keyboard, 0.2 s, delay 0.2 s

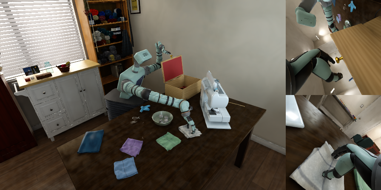R 297 830 937, 0 100 0, 33 0 -94, 52, tips 12 7 105, 18 71 106, 3 71 105. L 255 432 1744, 82 37 -44, 43 11 90, 22, tips 13 -15 104, 13 -63 105, 5 -37 62. Base. Camera 845, -4 47 88, 100 8 0

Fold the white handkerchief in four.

R> f1 L> x1
